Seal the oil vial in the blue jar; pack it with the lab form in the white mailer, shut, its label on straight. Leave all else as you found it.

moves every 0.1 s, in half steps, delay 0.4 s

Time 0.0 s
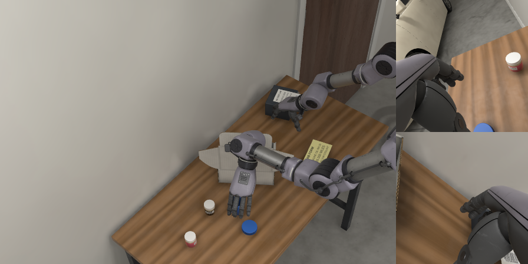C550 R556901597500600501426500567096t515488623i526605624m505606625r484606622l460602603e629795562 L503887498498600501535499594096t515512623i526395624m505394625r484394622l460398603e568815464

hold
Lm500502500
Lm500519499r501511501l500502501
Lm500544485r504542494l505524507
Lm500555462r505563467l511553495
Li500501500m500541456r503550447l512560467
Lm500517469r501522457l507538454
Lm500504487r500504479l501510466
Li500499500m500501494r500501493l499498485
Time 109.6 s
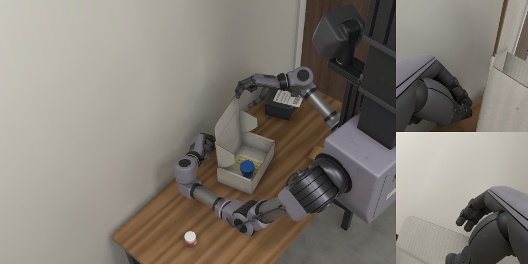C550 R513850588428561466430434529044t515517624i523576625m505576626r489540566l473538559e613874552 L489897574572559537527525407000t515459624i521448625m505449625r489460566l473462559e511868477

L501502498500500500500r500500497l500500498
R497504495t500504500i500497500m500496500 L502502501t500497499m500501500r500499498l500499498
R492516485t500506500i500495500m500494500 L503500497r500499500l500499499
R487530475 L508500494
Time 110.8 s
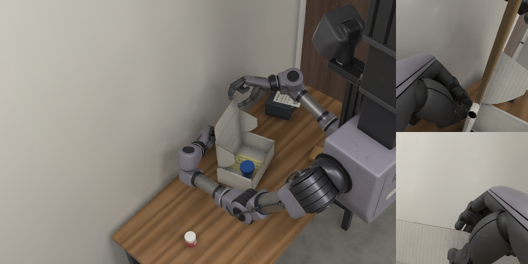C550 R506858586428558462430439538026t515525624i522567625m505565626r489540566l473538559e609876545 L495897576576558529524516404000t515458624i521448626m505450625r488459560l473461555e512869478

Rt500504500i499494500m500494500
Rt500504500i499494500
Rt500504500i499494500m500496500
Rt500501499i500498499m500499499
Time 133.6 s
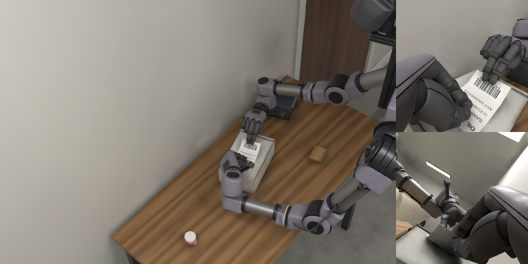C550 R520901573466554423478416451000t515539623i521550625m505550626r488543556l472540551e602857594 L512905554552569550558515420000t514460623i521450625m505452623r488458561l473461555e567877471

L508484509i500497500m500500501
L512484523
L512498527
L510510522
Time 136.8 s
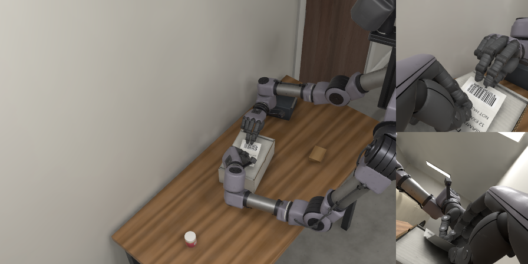C550 R520900573466554423478416450032t515520624i522567625m505568625r489540562l473539555e603858593 L514905559552569550558515420000t514461623i521451625m505453623r488458561l473461555e569877474

Rt499492500 Lm500498502
Rt499493501
Rt499494501
Rt499494501
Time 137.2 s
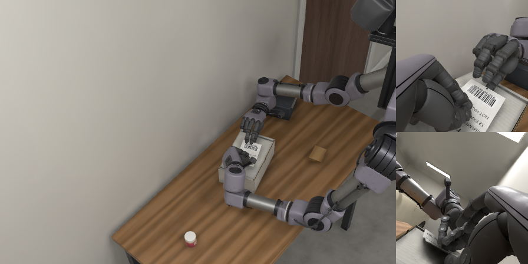C550 R520900572466554423478416451044t516515623i523574625m505573625r489540566l473538559e603858593 L514905559552569550558515420000t514461623i521451625m505453623r488458561l473461555e569877474

R504504501t499494501 Lm500498502
Rt499495501
hold
Rt498495501
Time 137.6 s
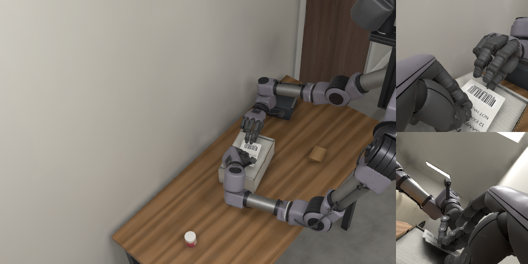C550 R520900573466554423478416451044t516515624i523573625m505573625r489540566l473538559e603858593 L514905559552569550558515420000t514461623i521451625m505453623r488458561l473461555e569877474

hold
Rt498495500
Rt498495500
hold
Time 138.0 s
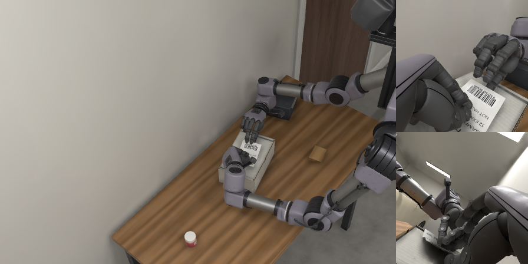C550 R520900573466554423478416451043t516516625i523573625m505573625r489540566l473538559e603858593 L514905559552569550558515420000t514461623i521451625m505453623r488458561l473461555e569877474

Rt498496500
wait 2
R508502513
R517500531t498496500
R528496551
R534492564t499497500
R539488569t500499500 L503510497
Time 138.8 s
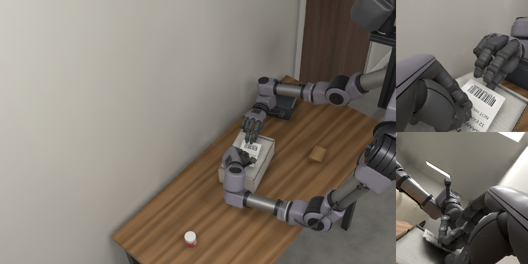C550 R520900574466554423478416451042t515516625i523573625m505573625r489540566l473538559e603858594 L514905559552569550558515420000t514461623i521451625m505453623r488458561l473461555e569877474

R535488566t501503500 L504506499
R524494541t501505500 L504496501
R510496516t501505500 L506486508
Rt501504500 L510486520
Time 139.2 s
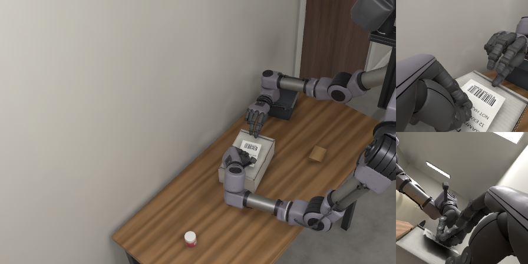C550 R526898586466554423478416450045t513513625i523573625m505573625r489540566l473538559e608859600 L514905559552569550558515420000t514461623i521451625m505453623r488458561l473461555e569877474

R498500499t501503500 L515494532
L512508527
L506520513
L502522501
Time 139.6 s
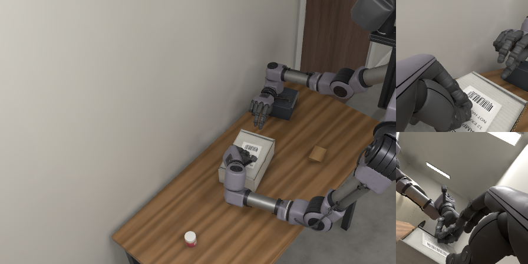C550 R529897591466554423478416450040t515518625i523573625m505573625r489540566l473538559e609859603 L515903561552570550558514420000t514461623i521451625m505451624r488458561l473461555e569878475

L501516498
L501512496
L501504496m500499501
L503494499
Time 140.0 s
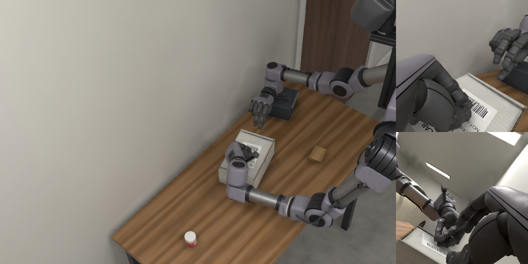C550 R529897591466554423478416451038t515520625i523573625m505573625r489540566l473538559e609858603 L516905565552569550558515420000t514461623i521451625m505452624r488458561l473461555e570878478

L506486506
L512486521
L515498530
L511514525
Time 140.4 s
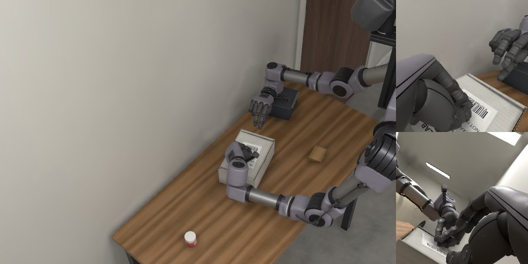C550 R529898591466554423478416450038t515520625i523573625m505573625r489540566l473538559e609858603 L517904565552570550558514420000t514461623i521451625m505452624r488458561l473461555e570878478

L505522510
L500520500
hold
L501508496
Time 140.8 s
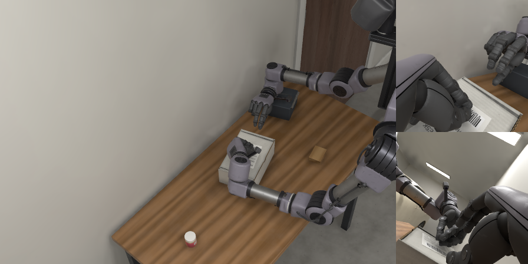C550 R529897591466554423478416450038t515520625i523573625m505573625r489540566l473538559e609858603 L519904570552570550558514420000t514461623i521451625m505452624r488458561l473461555e572878481

L501500496
L504492501
L507484511
L512490523
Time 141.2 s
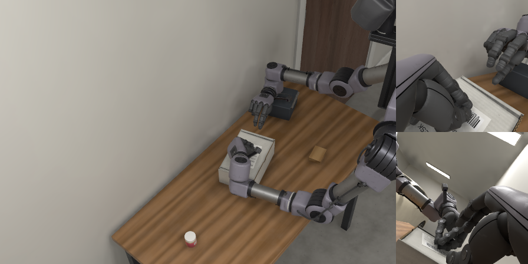C550 R529897592466554423478416450038t515520625i523573625m505573625r489540566l473538559e609858603 L519905570552569550558515420000t514461623i521451625m505453623r488458561l473461555e572878481

L512502527
L510516520
L504522508
L500520500i500498500
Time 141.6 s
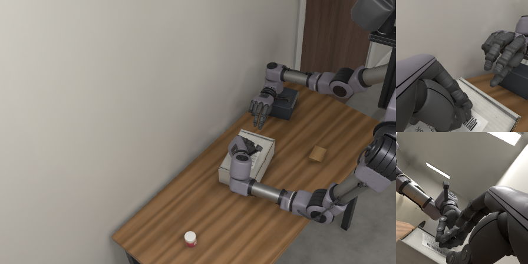C550 R529897591466554423478416450038t515520625i523573625m505573625r489540566l473538559e609858603 L520903572552570550558514420000t514461623i521451625m505452624r488458561l473461555e573878483

hold
L502502494
L502488494
L501472496
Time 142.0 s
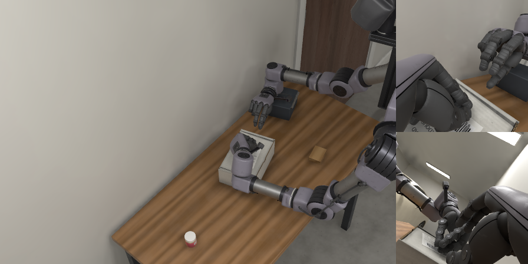C550 R529897592466554423478416450038t515520625i523573625m505573625r489540566l473538559e609858603 L521905575552569550558515420000t514461623i521451625m505453623r488458561l473461555e573878485

L498464499
L498474499
L500490500
hold
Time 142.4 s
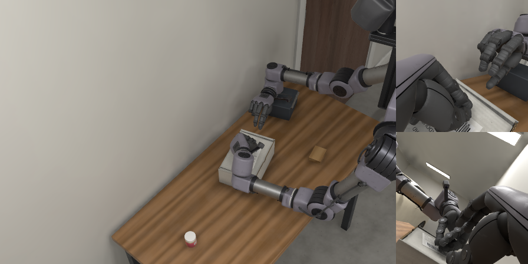C550 R529898591466554423478416450038t515520625i523573625m505573625r489540566l473538559e609858603 L522902575552570550558514420000t514461623i521451625m505452624r488458561l473461555e574878485

hold
R515486505t500499500i500501500m500501500 L503490484t500498499i500495501
R532472510 L505480466t500504500i501490502m500494501r500501501l500501501
R552458515 L509472446t500516501i502482503m500487501r500501503l500501503
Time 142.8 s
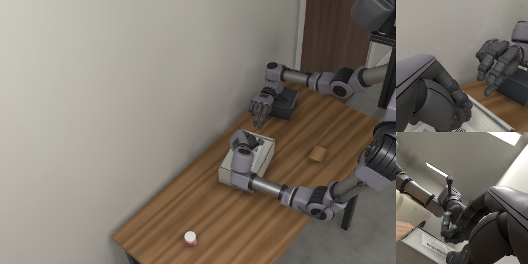C550 R529898591466554423478416450038t515520625i523573625m505573625r489540566l473538559e609858603 L522899575552570550558514420000t514461623i521451625m505452624r488458561l473461555e573878485

R562446518 L511468440t500522501i502476501m500476501r500501505l500501504
R570434523 L508462435i502479499m500480500
R573434521 L510464436l500500502
R565440519 L508468444t501502500
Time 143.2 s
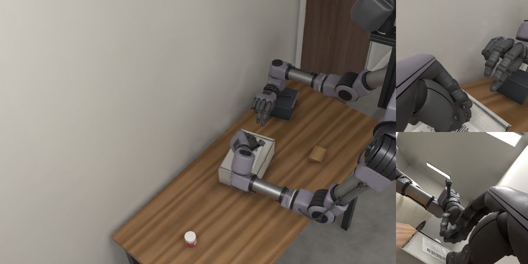C550 R535893593466555424478416450040t515519625i523574625m505574625r489540566l473538559e618866602 L523896569552570550558514420006t514466623i521446627m505446625r489459562l473462556e574879480

R552452515 L508476456
R529472507 L504486476
R511490504 L501494490t500499500
hold
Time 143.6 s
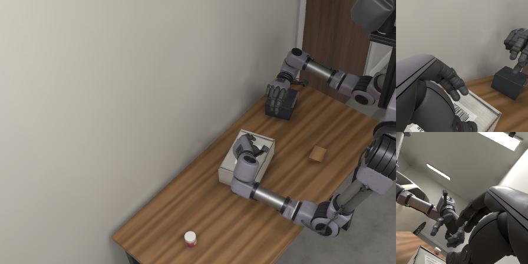C550 R548880597465555424478416450040t515519625i523574625m505574625r489540566l473538559e636872606 L524888556551570550558514420043t514483624i523425626m505426625r489460566l473462559e575880468

Li500501499
Li500501500
Lt500499501
hold
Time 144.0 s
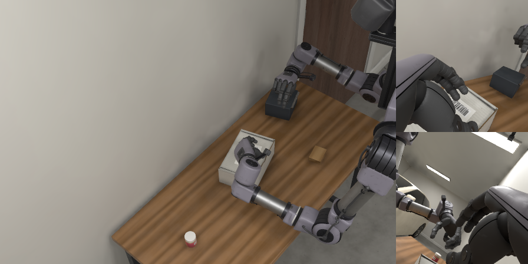C550 R552876598466554423478416450040t515519625i523574625m505574625r489540566l473538559e640872608 L525886553552570550558514420042t515482624i523425626m505426625r489460566l473462559e574880464

hold
hold
hold
hold
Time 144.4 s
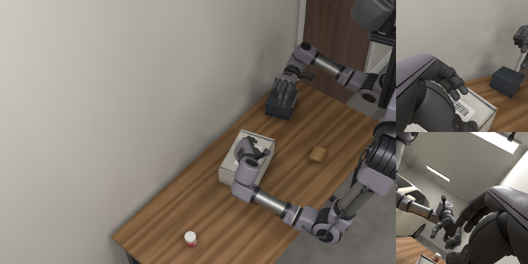C550 R552876598466554423478416450040t515519625i523574625m505574625r489540566l473538559e640872608 L525886553552570550558514420041t515482624i523425626m505426625r489460566l473462559e574880464

hold
hold
hold
hold
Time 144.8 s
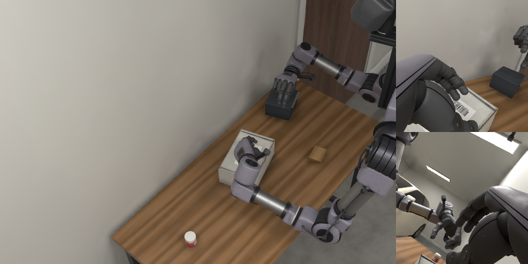C550 R552876598466554423478416450040t515519625i523574625m505574625r489540566l473538559e640872608 L525886553552570550558514420041t515481625i523426626m505426625r489460566l473462559e574880464

done
